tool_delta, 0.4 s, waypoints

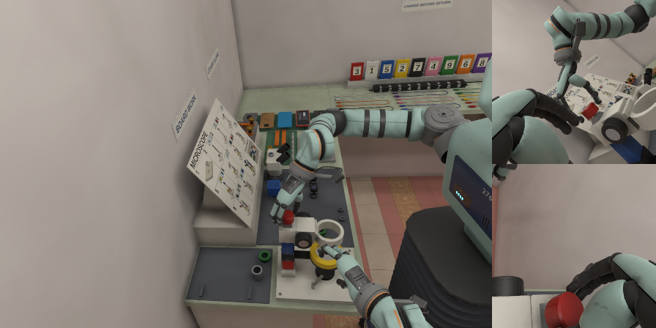R 34 609 541, -7 100 4, -79 -3 -61, 42, tips 13 12 104, 18 66 105, 4 67 105. L 116 609 384, -30 77 56, 35 64 -69, 54, tips 12 -6 105, 17 -73 105, 3 -73 105. Base. Camera 1681, -8 62 78, 99 12 0

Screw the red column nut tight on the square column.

R499499501499500407501t500500500i500501500m499500500 L500500500500500500501t500500500i500500500m500500500 B500500500
